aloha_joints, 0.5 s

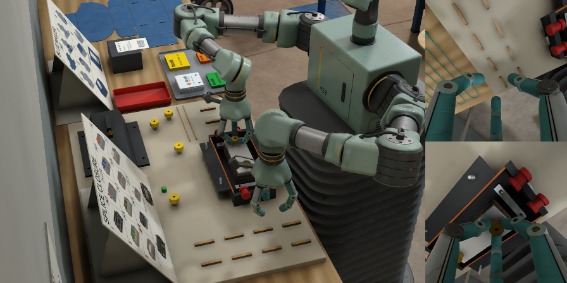R joints 96 33 -93 133 -120 105 59, 352 -110 99, 0 0 -100, -99 -13 0, 19, tips 0 -17 145, 15 9 145, -15 9 145. L joints 118 49 -111 116 -104 100 -67, 431 239 169, 0 0 -100, -17 -98 0, 44, tips 0 30 147, 26 -15 147, -26 -15 147. Torso joints 315. Base. Camera 1017 1237 1291, -31 -71 -62, -91 42 -2
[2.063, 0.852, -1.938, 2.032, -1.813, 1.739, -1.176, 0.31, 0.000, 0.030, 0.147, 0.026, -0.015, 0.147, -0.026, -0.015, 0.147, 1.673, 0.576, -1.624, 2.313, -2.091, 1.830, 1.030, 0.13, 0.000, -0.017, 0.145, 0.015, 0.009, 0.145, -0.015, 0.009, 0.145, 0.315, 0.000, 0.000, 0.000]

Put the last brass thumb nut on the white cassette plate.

[2.063, 0.852, -1.938, 2.032, -1.813, 1.739, -1.177, 0.31, 0.000, 0.030, 0.147, 0.026, -0.015, 0.147, -0.025, -0.015, 0.146, 1.526, 0.564, -1.451, 2.304, -2.234, 2.058, 2.162, 0.03, 0.000, -0.010, 0.142, 0.003, 0.004, 0.140, -0.005, 0.005, 0.141, 0.315, 0.000, 0.000, 0.000]
